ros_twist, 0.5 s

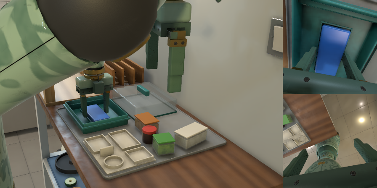R 440 -140 322, 0 0 -100, 0 -100 0, 110. L 385 360 29, -1 -2 -100, 97 23 -1, 63. Base. Camera 265 -656 503, 24 89 -38, 97 -26 1

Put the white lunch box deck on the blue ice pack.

right_twist: {linear: {x: 0.000, y: 0.000, z: 0.000}, angular: {x: 0.00, y: 0.00, z: 0.00}}
right_gripper: {position: 0.110}
left_twist: {linear: {x: 0.000, y: -0.007, z: 0.053}, angular: {x: 0.00, y: 0.00, z: 0.00}}
left_gripper: {position: 0.063}
cmd_vel: {linear: {x: 0.000, y: 0.000}, angular: {z: 0.000}}
